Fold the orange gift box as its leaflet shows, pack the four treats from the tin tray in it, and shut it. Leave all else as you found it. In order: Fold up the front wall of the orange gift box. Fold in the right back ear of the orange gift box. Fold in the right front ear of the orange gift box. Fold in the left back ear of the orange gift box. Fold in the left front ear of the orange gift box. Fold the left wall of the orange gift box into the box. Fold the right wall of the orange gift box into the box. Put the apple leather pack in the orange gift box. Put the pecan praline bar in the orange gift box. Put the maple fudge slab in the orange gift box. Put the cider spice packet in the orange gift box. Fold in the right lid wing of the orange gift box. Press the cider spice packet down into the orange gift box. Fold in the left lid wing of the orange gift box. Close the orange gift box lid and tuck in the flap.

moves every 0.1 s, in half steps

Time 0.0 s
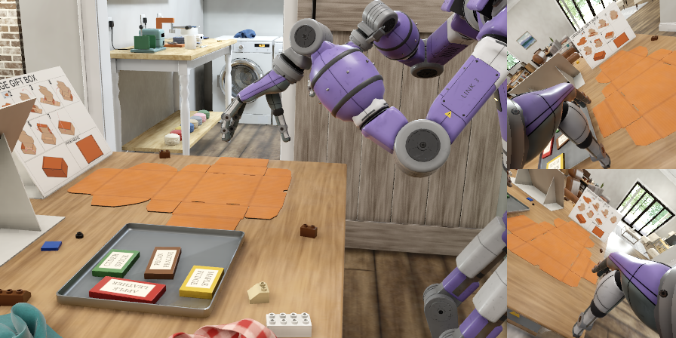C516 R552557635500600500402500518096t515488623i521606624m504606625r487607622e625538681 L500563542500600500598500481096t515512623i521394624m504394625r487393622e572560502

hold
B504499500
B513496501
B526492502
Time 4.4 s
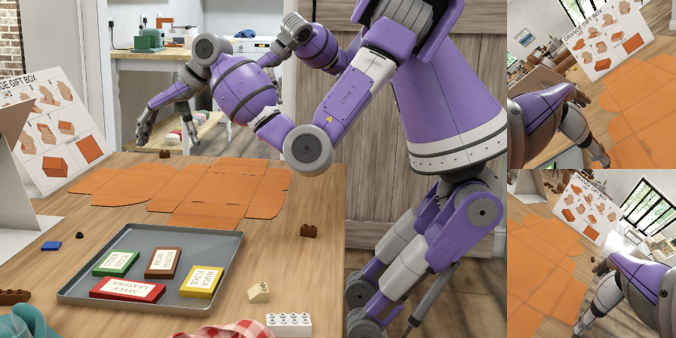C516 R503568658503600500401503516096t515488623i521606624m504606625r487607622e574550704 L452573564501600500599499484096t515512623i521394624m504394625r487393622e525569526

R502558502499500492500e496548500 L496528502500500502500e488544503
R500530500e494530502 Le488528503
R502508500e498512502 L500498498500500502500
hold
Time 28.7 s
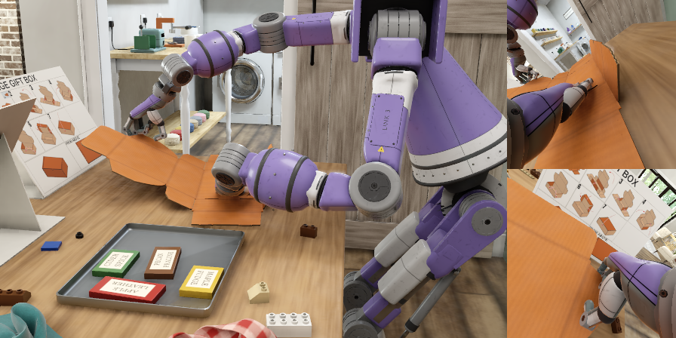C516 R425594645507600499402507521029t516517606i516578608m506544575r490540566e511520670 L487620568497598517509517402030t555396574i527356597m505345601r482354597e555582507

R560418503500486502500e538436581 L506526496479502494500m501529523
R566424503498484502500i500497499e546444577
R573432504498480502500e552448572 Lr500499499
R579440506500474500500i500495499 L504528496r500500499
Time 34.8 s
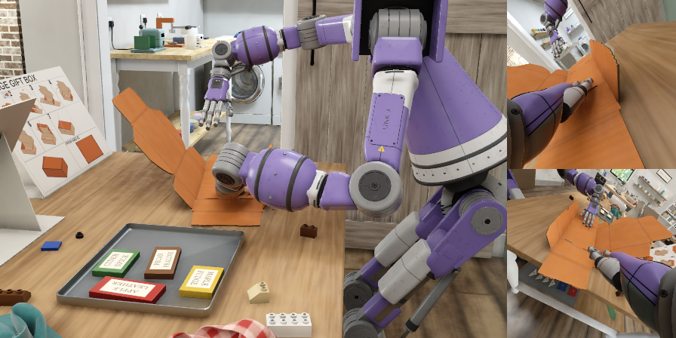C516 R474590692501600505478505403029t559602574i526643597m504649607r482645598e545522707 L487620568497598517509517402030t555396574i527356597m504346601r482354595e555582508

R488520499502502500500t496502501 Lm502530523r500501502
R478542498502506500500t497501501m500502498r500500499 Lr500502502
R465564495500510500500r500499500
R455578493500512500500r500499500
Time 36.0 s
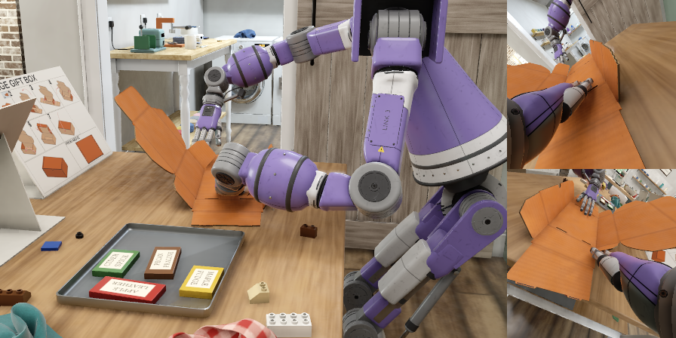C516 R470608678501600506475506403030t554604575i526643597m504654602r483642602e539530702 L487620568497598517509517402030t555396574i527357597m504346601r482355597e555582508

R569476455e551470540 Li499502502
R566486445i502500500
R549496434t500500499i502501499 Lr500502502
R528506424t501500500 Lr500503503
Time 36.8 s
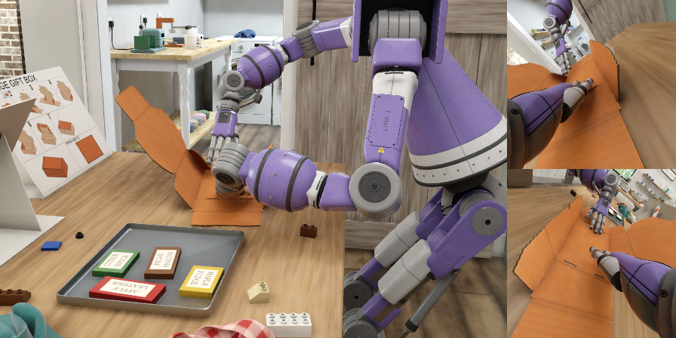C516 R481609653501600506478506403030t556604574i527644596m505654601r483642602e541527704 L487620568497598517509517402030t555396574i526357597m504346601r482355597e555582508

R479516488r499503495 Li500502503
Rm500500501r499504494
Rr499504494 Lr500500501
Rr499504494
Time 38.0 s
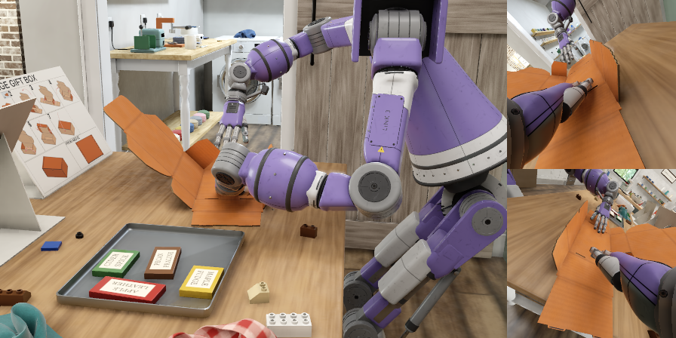C516 R488604670501600505480505402030t556604574i527644596m505654601r482648592e553524711 L487620568497598517509517402030t555396574i527356597m504346601r482354596e555582508

R545506595502494498500r501499503
R557508584502494500500m500501499r500497505 Li500502501
R572508571500494500500r500497504 Li500502502
R586512552500494498500 Lr500503503
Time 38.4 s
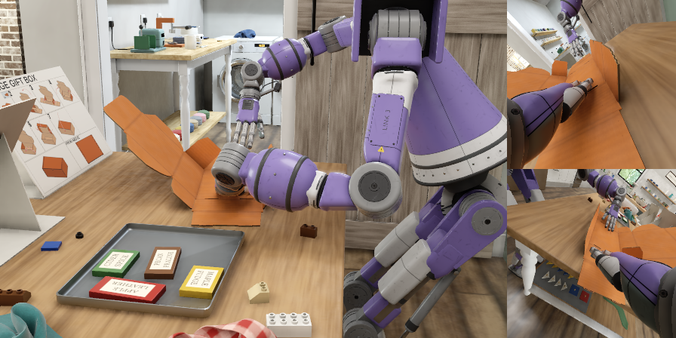C516 R500605688500600506484506401031t556604574i527644597m505655601r482646597e565523715 L487620568497598517509517402030t555396574i527357596m505346601r482354597e555582508

R592522525500494498500m500501499 Li500502503
R594530501500494498500 Li500502502r500502502
R591534481 Lm501528523r500499499
R565526461500496500500 Lr500500499
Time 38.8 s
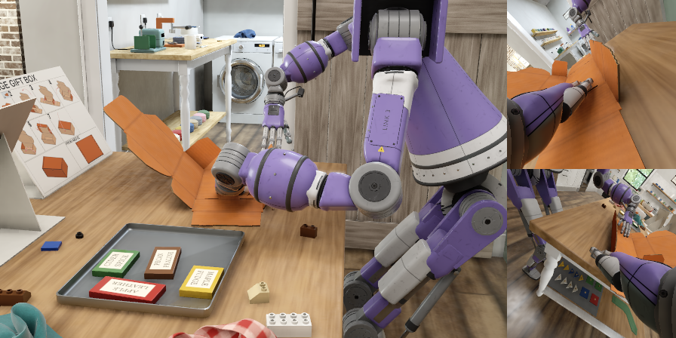C516 R521611689501600506488506401031t556604574i527644597m505655600r482645598e580521717 L487620568497598517509517402030t555396574i527357597m505346601r482355597e555582508

R512506441 Lr500499499
R461488443500496498500e458504497 Li500502503r500500499
R427478467500490498500 Lm502529523r500501501
R409476489500484500500
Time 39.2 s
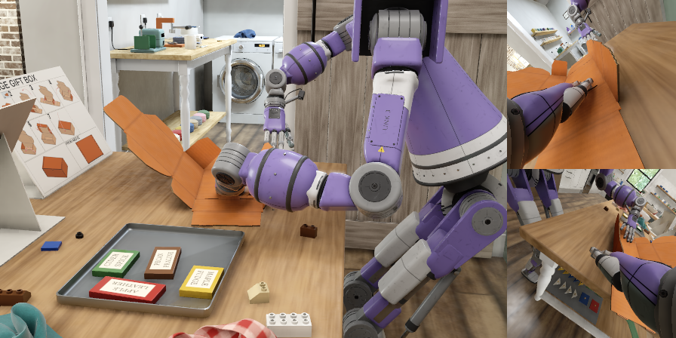C516 R516609679501600506492506400031t556604574i527644597m505655600r483645598e574522717 L487620568497598517509517402031t555396574i527356596m504345600r482354596e555582508

R407482489500476500500 Lm502530523
R404486479500470500500 Li500502502m502530523
R405490469500468500500r498501499
R411492463500468500500e398510454
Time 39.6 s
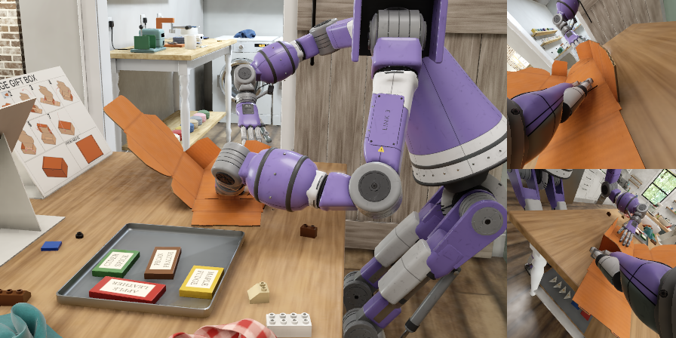C516 R496606675499600506513506401031t556604574i527644597m505655600r483644598e554526711 L487620568497598517509517402030t555396574i527357597m505346601r482355597e555582508

R416494452500468500500m500499500e400508446
R433500439500474500500m499499501e416510446 Lm501529523
R464508423502482500500e442512456
R498516418502492500500m498501498e472508476
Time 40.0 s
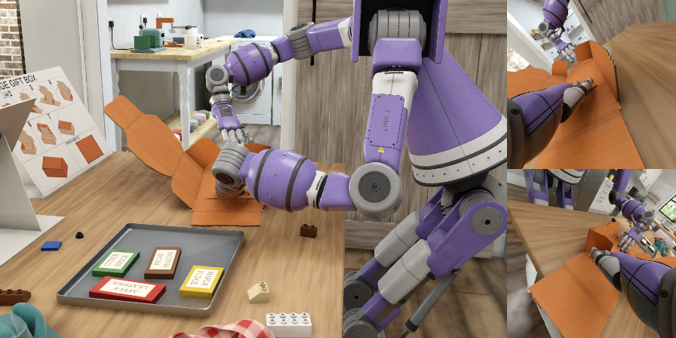C516 R483606662499600506532506406029t556604574i527644597m505652605r482645597e536528700 L487620568497598517509517402030t555396574i527357597m504346601r482355597e555582508

R528522422500498500500
R543526438r501500500
R541520463m500504495
R531516480m501504496
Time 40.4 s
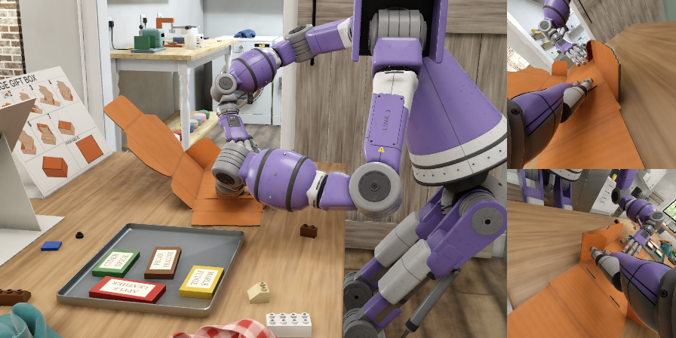C516 R490610649499600506533506406029t556604574i526644597m503651605r482645597e537530700 L487620568497598517509517402030t555396574i527357597m504346601r482355597e555582508

Ri501500500
R502502500m501502497
hold
R498490500m500499500
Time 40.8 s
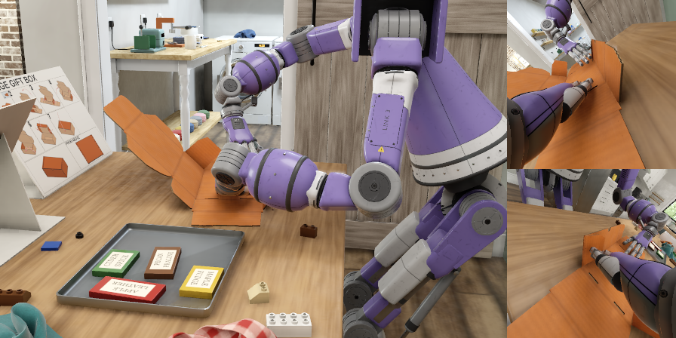C516 R492611648499600506533506406030t556604574i526644597m505654601r483645597e538530701 L487620568497598517509517402030t555396574i527357597m504346601r482355597e555582508

R494464500
R492436501e503466510 Lr501501501
R490414501502502500500e507454513
R492414495504510500500m500501500e509454513
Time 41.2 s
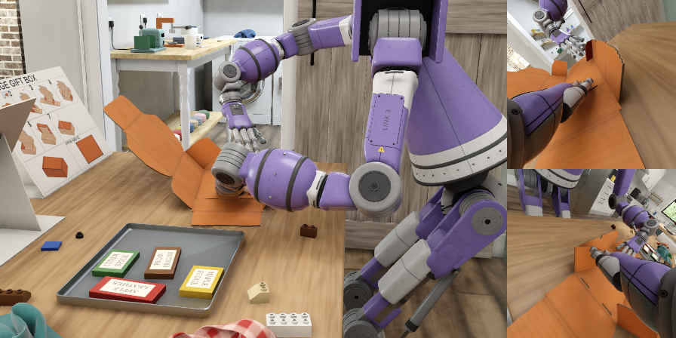C516 R491598648498600506532506406030t556604574i527644597m504653602r483645597e539524703 L487620568497598517509517402030t555396574i527357597m504346601r483355597e555582508

R499440482508524499500 Li500502502
R502468474514534499500 Lr500501501
R504486472514536499500
R504492472514536499500 Lm502529523r500501502
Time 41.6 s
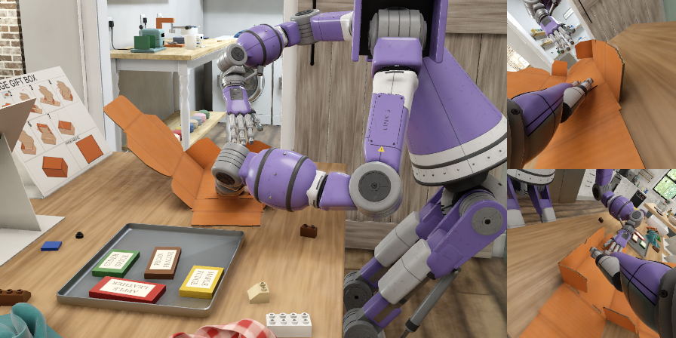C516 R491589645500599514514514402030t556604574i527644597m504654602r483645597e540518704 L487620568497598517509517402030t555396574i527357597m504346601r482355597e555582508

R506494473514536499500
R506496471514536499500
R506498471512536501500e485478489 Lr500500501
R506510471512536501500
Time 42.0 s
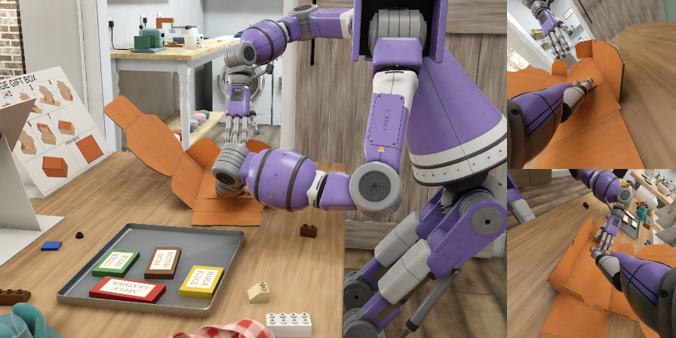C516 R493588638506597524485525404030t556604574i527644597m504654602r483645597e537514703 L487620568497598517509517402030t555396574i527357597m504346601r482355598e555582508

R504528474514534499500
R502552480510528499500 Lr500501501
R501574490504514500500 Lr500501500
R502580500 Lr500501501
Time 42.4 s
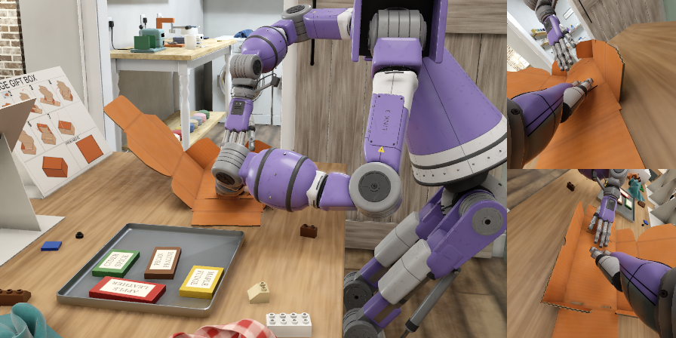C516 R494598634511595530467532411030t556604574i527644597m504654602r483645597e532516699 L487620568497598517509517402030t555396574i527357597m505346601r483356598e555582508

R502572506500500500500e493530492 Lr500500499
R503554512
R501536516
R506534520 Lr500499498
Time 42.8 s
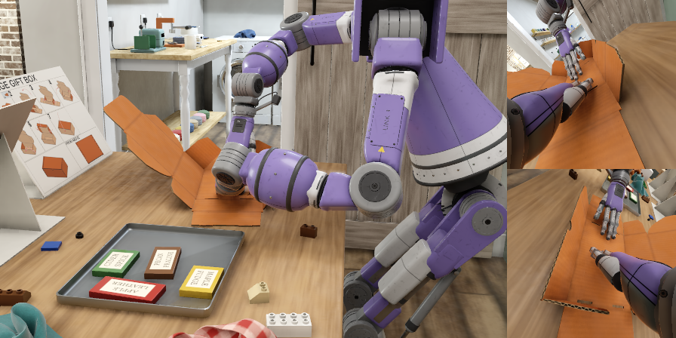C516 R495608636510596528467529410032t556604574i527644597m506658597r483645597e533521699 L487620568496598517509517402030t555396574i527357597m504346601r482356599e555582508

R505530516m498495506 Lr500499498
R505524512m498492510 Lr500499498
Ri499498502m497492510r499498502 Lr500499497
Rm497492510 Li500501502r500499497
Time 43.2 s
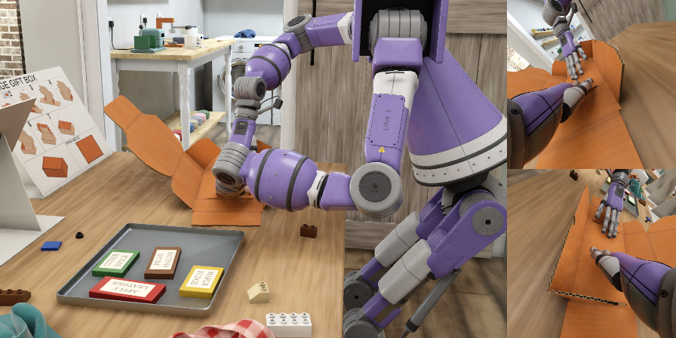C516 R495610637508597524466526409035t556604574i527645595m506661592r482647595e535523701 L488620568497598517509517402030t555396574i527357597m504346601r482356598e555582508

Rm497491511r499497503 Lr500498496
Ri500497504m497490513r500496504 Lr500498495
Rm497488514 L504518498i500500501r500497494
Rm497488515r500497504 L502498504i500501501r500497495
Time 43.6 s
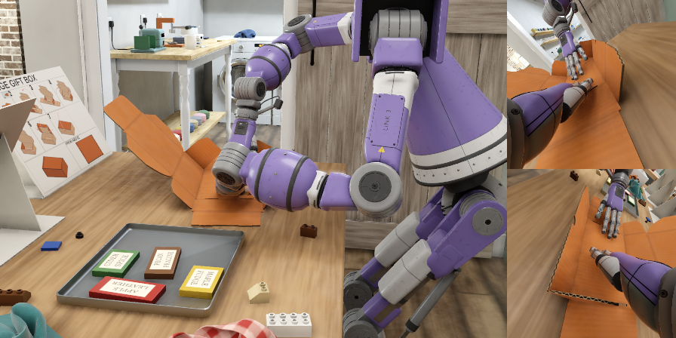C516 R495610637508597524467525409034t556604574i526645595m505660592r482646595e535523701 L488620568497598517509517402030t555396574i527356597m504346601r482354596e555582508

Ri500496504m497487516r500497504 L502478502m502528522r500501501
R503518510m497486516r500497504 L503464484482500495500i500499498r500502504
Rm497485517r501496505 L502460454484496495500r500503505
Ri500497504m497484518 L502468424486492497500m501510507
